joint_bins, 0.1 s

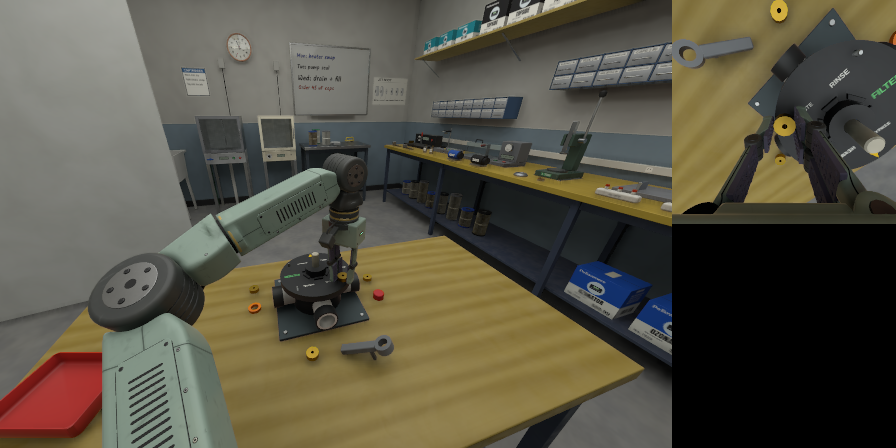R joints -16 108 72 92 70 107 156, 642 -273 117, 0 0 -100, 84 54 0, 25. Torso joints 566. Base. Camera 238 -43 469, 80 -42 -43, -46 -89 0

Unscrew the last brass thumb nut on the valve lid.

127 132 132 128 124 124 88 41 128 128 128 128
